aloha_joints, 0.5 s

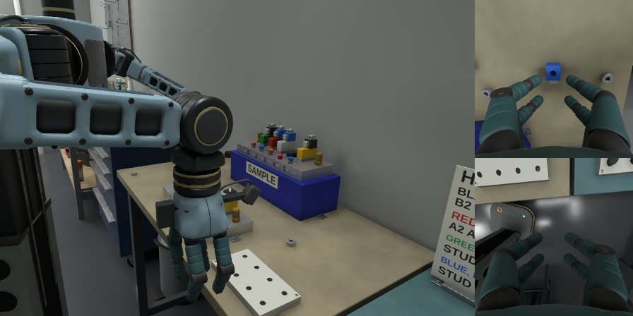R joints 92 108 -104 133 -99 81 -81, 297 -403 991, 0 0 -100, 27 -96 0, 32, tips 19 -24 131, 19 24 131, -19 24 131, -19 -24 131. L joints 83 91 -110 114 -101 66 124, 353 414 907, 0 0 -100, -14 99 0, 35, tips 19 25 131, 19 -25 131, -19 -25 131, -19 25 131. Torso joints 782. Base. Camera 264 -788 1288, 20 93 -30, 98 -21 2
[1.453, 1.583, -1.920, 1.995, -1.771, 1.144, 2.169, 0.31, 0.019, 0.025, 0.131, 0.019, -0.025, 0.131, -0.019, -0.025, 0.131, -0.019, 0.025, 0.131, 1.607, 1.887, -1.817, 2.313, -1.724, 1.420, -1.411, 0.28, 0.019, -0.024, 0.131, 0.019, 0.024, 0.131, -0.019, 0.024, 0.131, -0.019, -0.024, 0.131, 0.782, 0.000, 0.000, 0.000]

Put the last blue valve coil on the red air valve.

[1.420, 1.549, -1.942, 1.968, -1.792, 1.092, 2.188, 0.31, 0.019, 0.025, 0.131, 0.019, -0.025, 0.131, -0.019, -0.025, 0.131, -0.019, 0.025, 0.131, 1.607, 1.887, -1.817, 2.313, -1.724, 1.421, -1.410, 0.28, 0.019, -0.024, 0.131, 0.019, 0.024, 0.131, -0.019, 0.023, 0.131, -0.019, -0.024, 0.131, 0.782, 0.000, 0.000, 0.000]
